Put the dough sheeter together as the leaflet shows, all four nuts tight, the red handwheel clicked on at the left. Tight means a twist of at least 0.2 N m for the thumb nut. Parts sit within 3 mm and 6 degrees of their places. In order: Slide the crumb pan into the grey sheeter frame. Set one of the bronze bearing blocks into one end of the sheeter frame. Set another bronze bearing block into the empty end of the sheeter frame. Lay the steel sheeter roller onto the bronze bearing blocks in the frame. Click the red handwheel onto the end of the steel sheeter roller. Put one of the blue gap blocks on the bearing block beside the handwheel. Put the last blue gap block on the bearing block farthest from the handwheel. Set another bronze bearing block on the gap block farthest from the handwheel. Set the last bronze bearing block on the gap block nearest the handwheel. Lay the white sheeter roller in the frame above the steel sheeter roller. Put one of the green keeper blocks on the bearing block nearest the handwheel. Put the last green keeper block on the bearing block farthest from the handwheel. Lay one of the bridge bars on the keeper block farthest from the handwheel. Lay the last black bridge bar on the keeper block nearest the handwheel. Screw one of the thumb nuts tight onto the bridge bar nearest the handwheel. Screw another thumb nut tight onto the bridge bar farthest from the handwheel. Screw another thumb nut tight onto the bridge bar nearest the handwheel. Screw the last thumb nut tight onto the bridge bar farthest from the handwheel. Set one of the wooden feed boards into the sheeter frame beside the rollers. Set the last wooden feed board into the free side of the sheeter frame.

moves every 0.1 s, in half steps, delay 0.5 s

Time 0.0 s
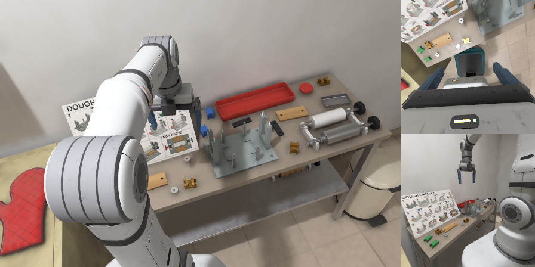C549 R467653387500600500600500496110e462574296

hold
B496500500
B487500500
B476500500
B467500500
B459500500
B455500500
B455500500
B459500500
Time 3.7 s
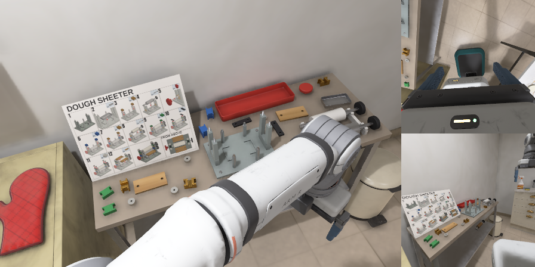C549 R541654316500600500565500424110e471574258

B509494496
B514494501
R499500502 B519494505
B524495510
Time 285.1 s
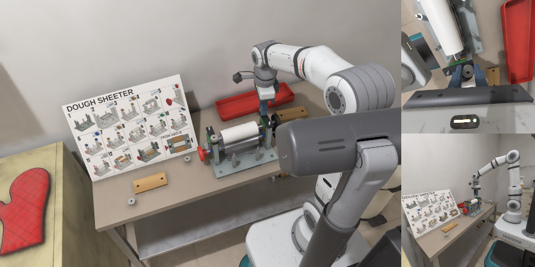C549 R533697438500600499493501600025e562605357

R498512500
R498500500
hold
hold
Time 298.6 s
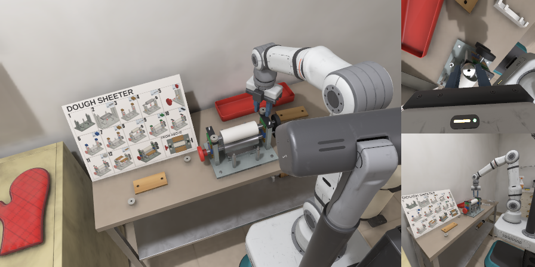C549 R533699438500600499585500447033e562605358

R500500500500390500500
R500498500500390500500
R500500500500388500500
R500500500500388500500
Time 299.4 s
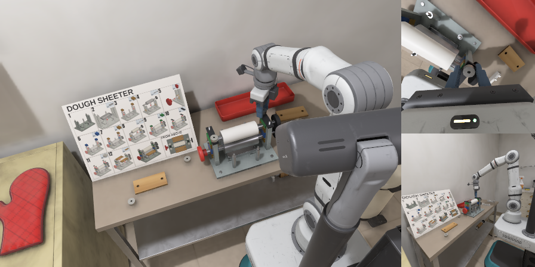C549 R533699438500600499545501589033e562605358

R500498500500390502500
R500498500500390500500
R500500500500400500500
R500500500500440500500
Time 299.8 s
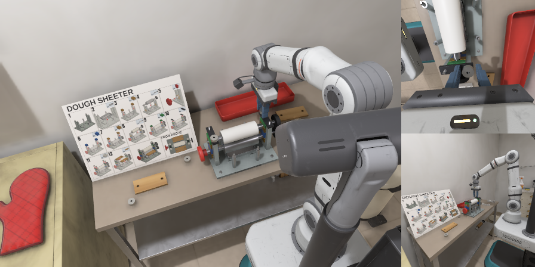C549 R533699438500600499463501593033e562605358

hold
hold
R500500500500500500467
hold
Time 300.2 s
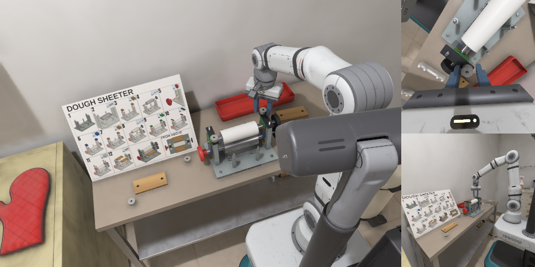C549 R533699438500600499406500535033e562605358

hold
hold
hold
hold
hold
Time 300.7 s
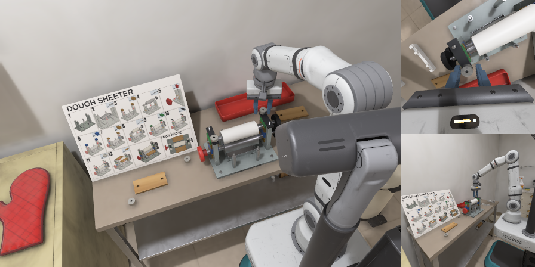C549 R533699438500600499400500509033e561605358

hold
R496500502502546500500
R496500502502592500500
R496500502500610500500
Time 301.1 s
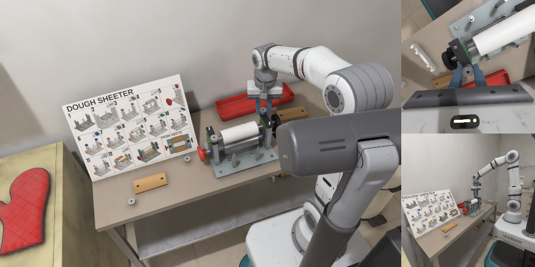C549 R533699438500600499400500509023e562605358

R496500500500612500500
R496500500502612500500
R496500500500612500500
R496500500500612500500
R498500500500612500500
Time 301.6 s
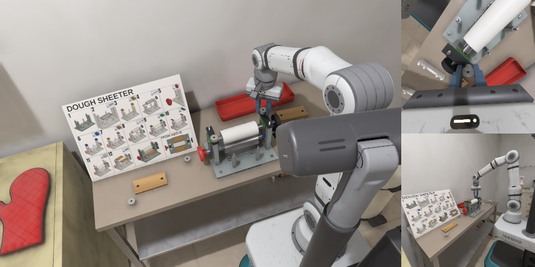C549 R533699438500600499414501550023e562605358

R498500500500612500500
R498500498500612500500
R496500498500612500500
R496500498500612500500
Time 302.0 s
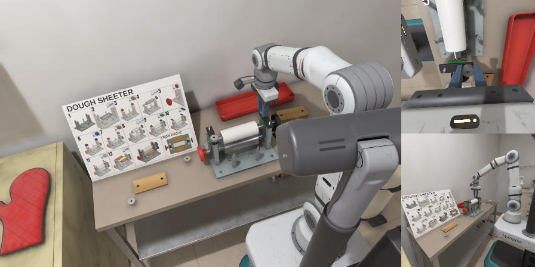C549 R533699438500600499479501598023e562605358

R496498498500612500500
R496498498500614500500
R496498498500614500500
R496498498500612500500
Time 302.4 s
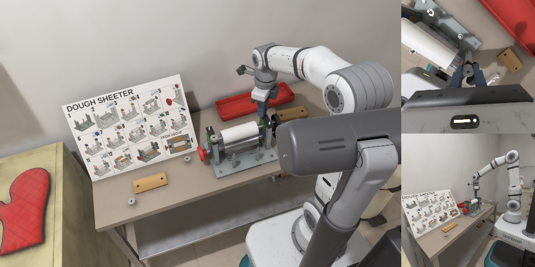C549 R533699439500600499559501581023e562605358

R494498498500612500500
R494498498500612500500
R494498498500612500500
R494498498500612500500
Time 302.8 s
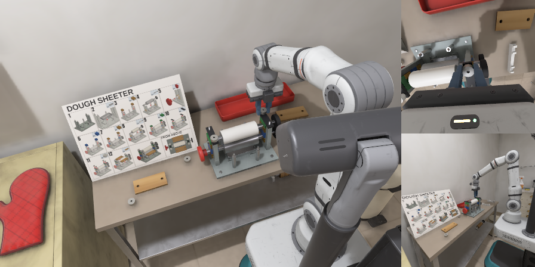C549 R533699439500600500599500510023e562605358

R494498498500612502500
R494498498500612502500
R492498497500612502500
R492498499500612502500
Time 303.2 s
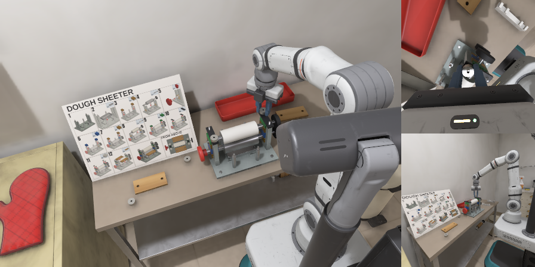C549 R534699439500600500574500433023e562605358

R492498499500612502500
R494498500500604502500
R494498500500566502500
hold
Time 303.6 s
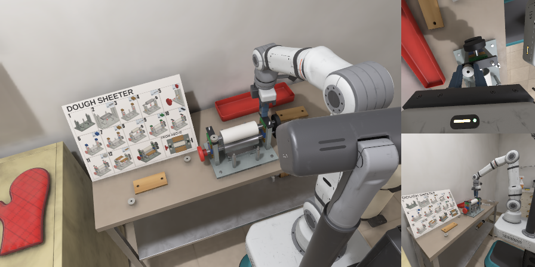C549 R534699439500600500500500400023e562605358

R494498500500506500500
hold
hold
R498500500
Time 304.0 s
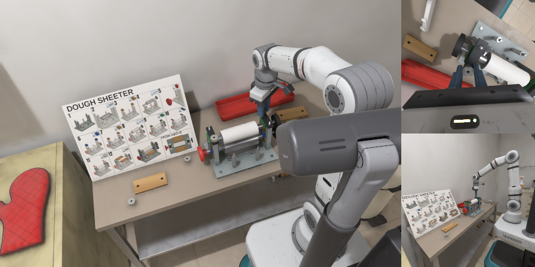C549 R534699438500600499431500428023e562605358

hold
hold
hold
R500500500
hold
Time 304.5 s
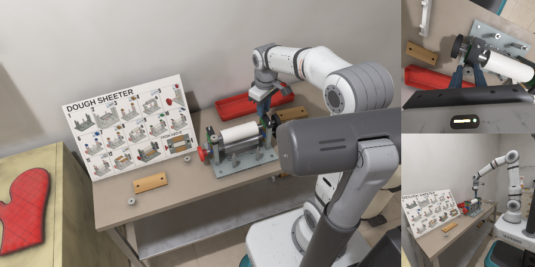C549 R534699438500600499427500431023e562605358

hold
hold
R500500500500500500510
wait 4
R498498500500470500500
R496498500500426502500
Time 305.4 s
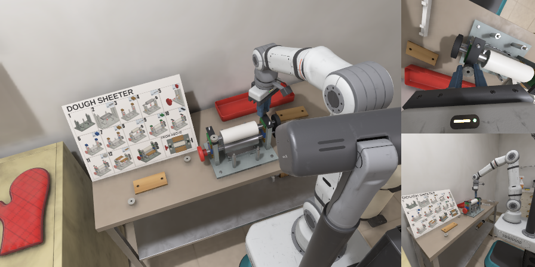C549 R534699438500600499427500431023e562605358

R496498500500398502500
R498498500500390500500
R498500500500390500500
R500500500500390500500
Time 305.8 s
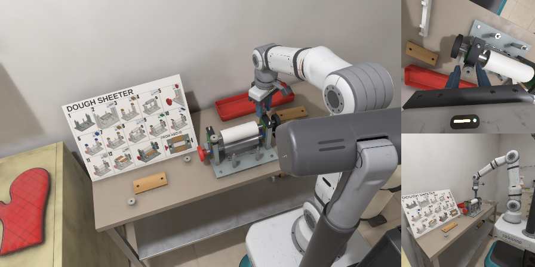C549 R534699438500600499429500429033e562605358

R500500500500390500500
R500500500500390500500
R500500500500390500500
R500500500500388502500
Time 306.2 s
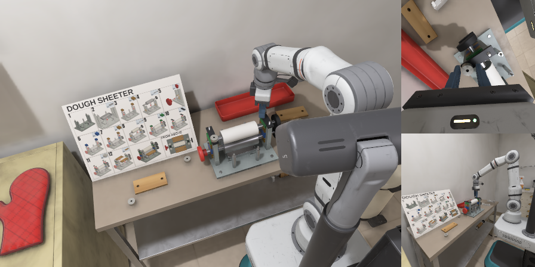C549 R533699438500600499487499401033e562605358

R500498500500388502500
R500500500500390500500
R500500500500390500500
R500500500500390500500
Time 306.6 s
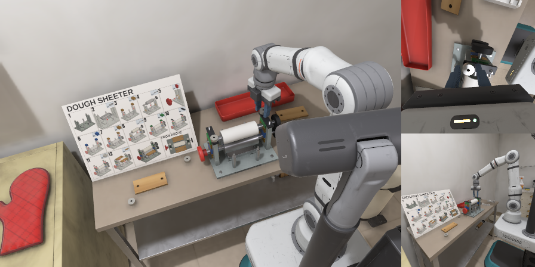C549 R533699438500600499564500423033e562605358

R500500500500390500500
R500500500500390500500
R500500500500390500500
R502498500502390500500
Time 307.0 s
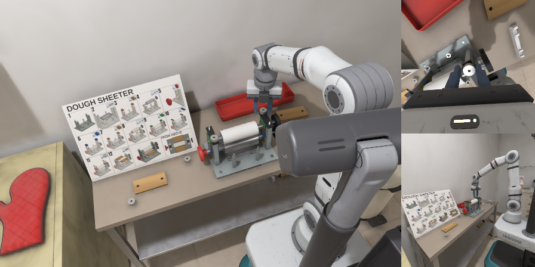C549 R533699438500600499600500507033e562605358

R500498500502390500500
R500500500500390500500
R500500500500388500500
R500500500500388500500
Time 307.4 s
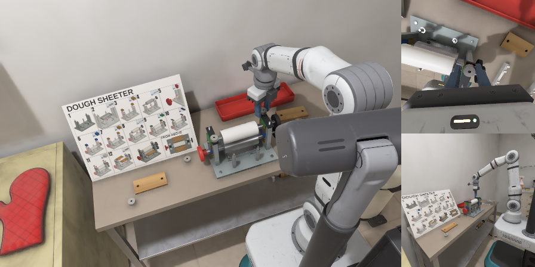C549 R533699438500600499562501578033e562605358

R500500500500390500500
R500500500500390500500
R500500500500390500500
R500498500500390500500
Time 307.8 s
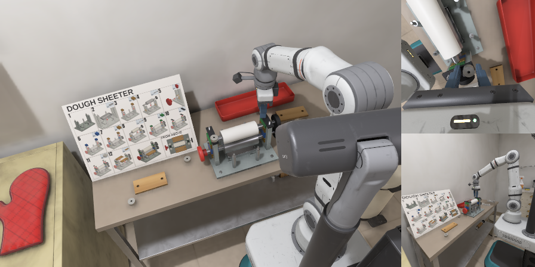C549 R533699438500600499494501600033e562605358

R500500500500418500500
R500500500500464500500
hold
R500500500500500500467
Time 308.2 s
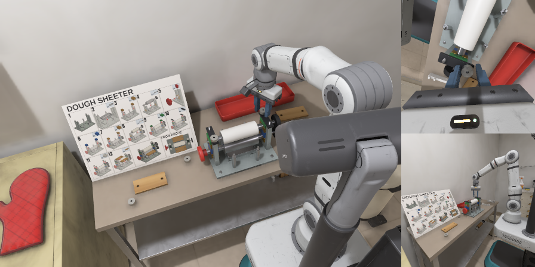C549 R533699439500600499422500562033e562605358

hold
hold
hold
hold
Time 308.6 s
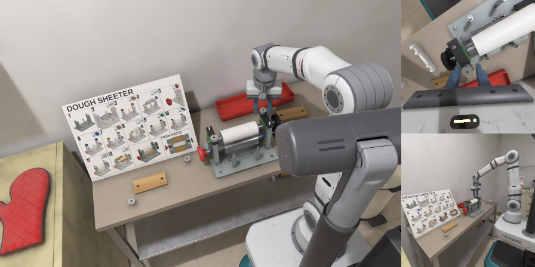C549 R533699438500600499400500509033e561605358

hold
hold
hold
R496498502502546502500
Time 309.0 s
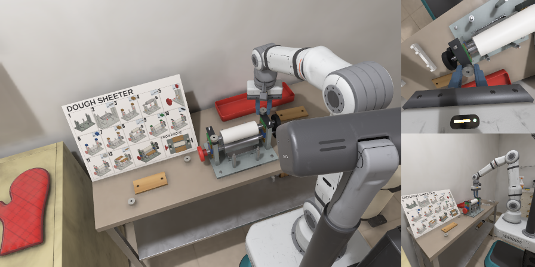C549 R533699438501600499400501509024e561605358

R496498502502592502500
R496498502500610500500
R496498502500612500500
R496498500502612500500
R496498500502612500500
R498498500500612500500
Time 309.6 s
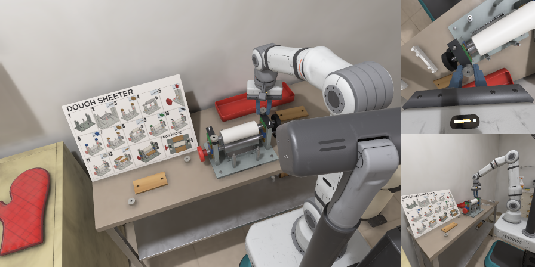C549 R533699438500600499403501522023e562605358

R498498500500612500500
R498498500500612500500
R498498498500612500500
R498498498500612500500
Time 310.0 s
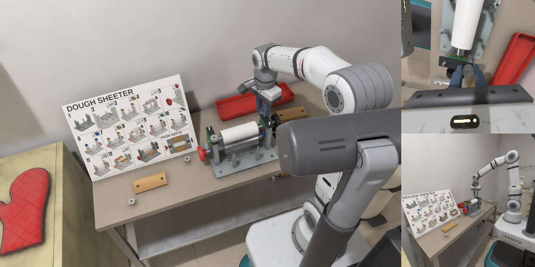C549 R533699438500600499450501587023e562605358

R498498498500614500500
R496498498500614500500
R496498498500612500500
R496498496500612500500
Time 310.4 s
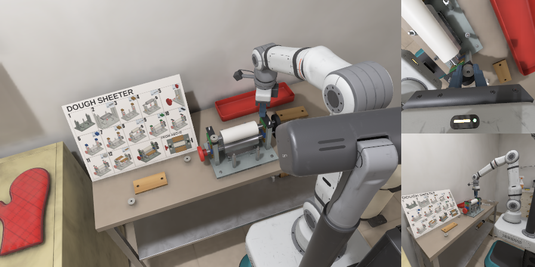C549 R533699439500600499540501592023e562605358

R496498496500612500500
R494498496500612500500
R494498496500612500500
R494498496500612500500
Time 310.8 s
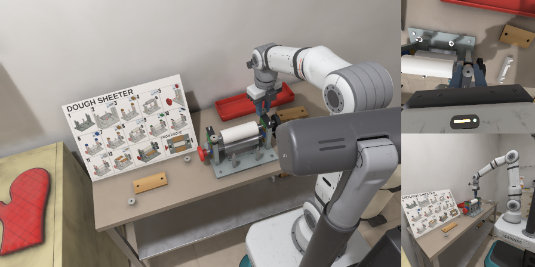C549 R533699439500600499591500541023e562605358

R494498498500612502500
R494498498500612502500
R492498497500612502500
R492498497500612502500
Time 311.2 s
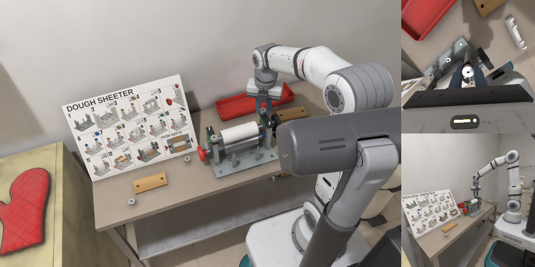C549 R534699439500600500592500460023e562605358

R492498497500612502500
R492498499500612502500
R492498499500606502500
R494498500500566502500
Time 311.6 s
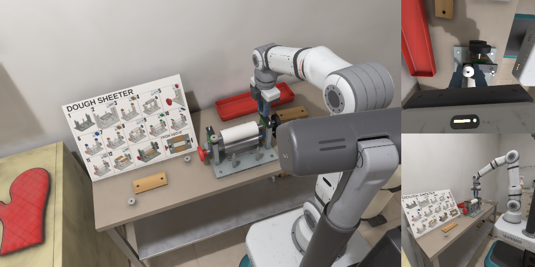C549 R534699439500600500522500402023e562605358

R494498500500524500500
hold
hold
R498500500
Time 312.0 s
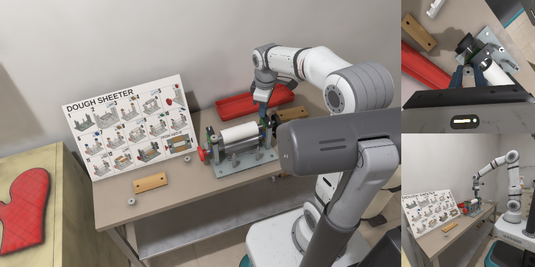C549 R534699438500600499451500413023e562605358

hold
hold
hold
R500500500
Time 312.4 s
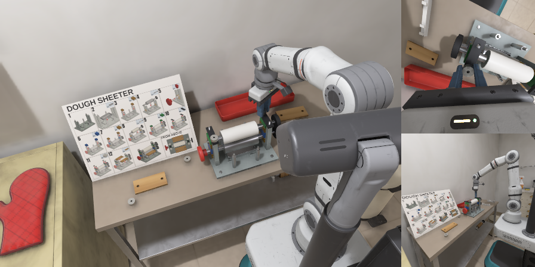C549 R534699438500600499428500431023e562605358

hold
hold
hold
R500500500500500500510
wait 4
R498498500500472500500
R494498500500426502500
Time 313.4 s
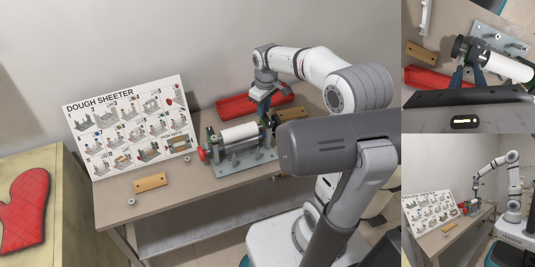C549 R534699438500600499428500431024e562605358

R494498500500398502500
R498498502500390500500
R500498500502390500500
R500500500500390500500
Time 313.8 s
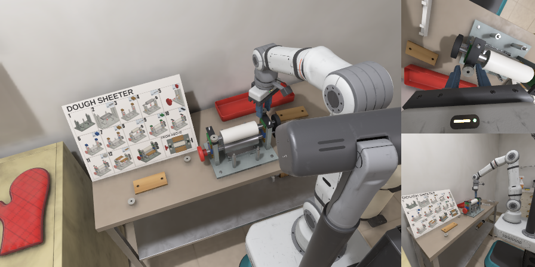C549 R534699438500600499430500429033e562605358

R500500500500390500500
R500500500500390500500
R502498500500390500500
R500500500500390500500
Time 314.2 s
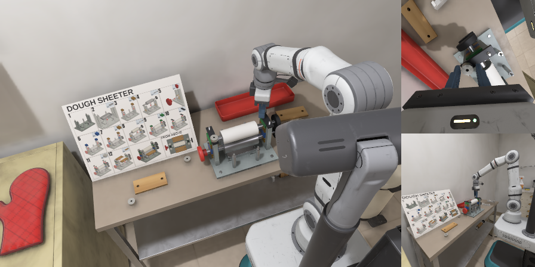C549 R533699438500600499487499401033e561605358

R500502500500390500500
R500500500500388500500
R500498500500388500500
R500500500500390500500
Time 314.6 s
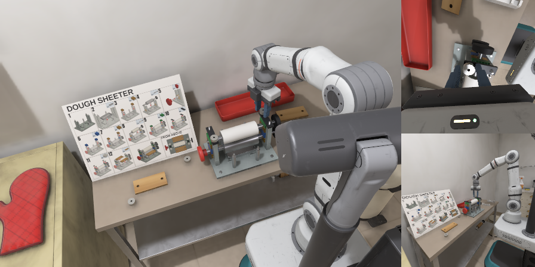C549 R533699438500600500572500431033e562605357

R500500500500390500500
R500500500500390500500
R500500500500390500500
R500498500500390500500
